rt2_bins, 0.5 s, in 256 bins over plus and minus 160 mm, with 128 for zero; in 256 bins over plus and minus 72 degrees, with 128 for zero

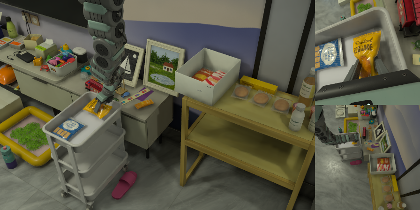R 248 399 562, -26 36 -90, 95 27 -16, 43. Base. Camera -508 -979 1843, 51 58 -64, 74 -67 -2

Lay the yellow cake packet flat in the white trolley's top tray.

0 128 128 107 128 128 128 157 128 128 128
